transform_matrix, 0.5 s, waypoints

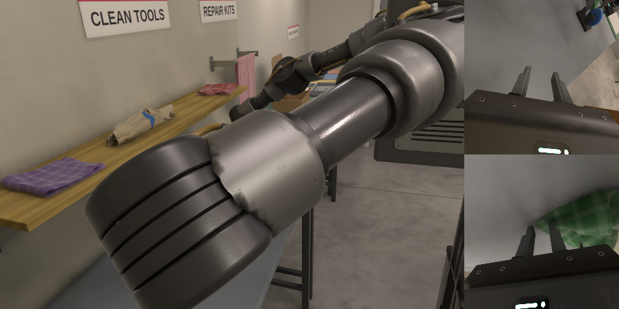R 622 -457 17, 14 -40 -91, 99 10 11, 27. L 476 279 153, 35 -66 -66, -66 -67 33, 39. Base. Camera 128 759 637, 38 -84 -38, -92 -39 -8
right matrix: -0.053 0.989 0.139 0.622 0.911 0.105 -0.399 -0.457 -0.409 0.106 -0.907 0.017; gripper: 0.027
left matrix: 0.663 -0.663 0.348 0.476 -0.326 -0.674 -0.663 0.279 0.674 0.326 -0.663 0.153; gripper: 0.039
base: 0.000 0.000 0.000

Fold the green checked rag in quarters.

right matrix: -0.052 0.988 0.143 0.628 0.912 0.105 -0.396 -0.457 -0.407 0.110 -0.907 0.014; gripper: 0.020
left matrix: 0.664 -0.663 0.346 0.478 -0.326 -0.674 -0.663 0.278 0.673 0.327 -0.664 0.153
